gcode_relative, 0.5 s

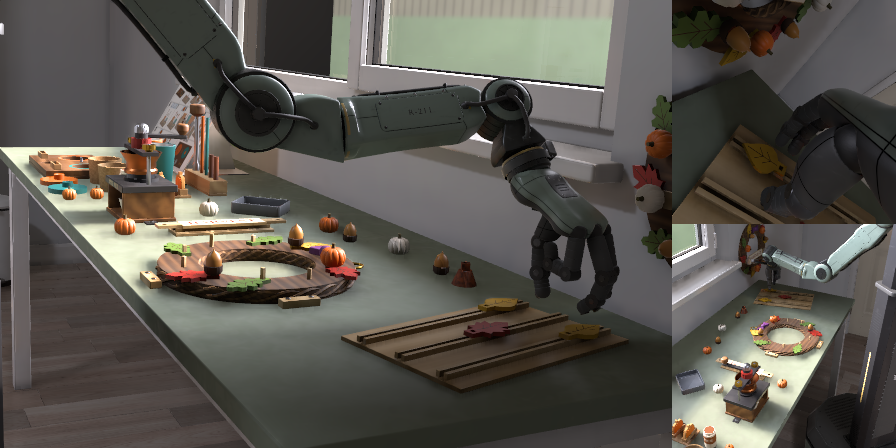R 706 262 67, 0 0 -100, 84 -54 0, 54, tips 19 19 149, 31 93 150, 8 93 150, -13 48 79. Base. Camera 743 -936 380, -28 94 -20, 95 30 5

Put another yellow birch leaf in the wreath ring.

G91 G1 X21.4 Y-2.9 Z-26.5 A0.0 B0.0 C-0.2 S44.0
M100 (thumb) 0.1 4.4 -0.4
M100 (index) 0.0 -2.1 0.0
M100 (middle) 0.0 -2.2 -0.6
M100 (ring) 0.0 0.4 -1.1
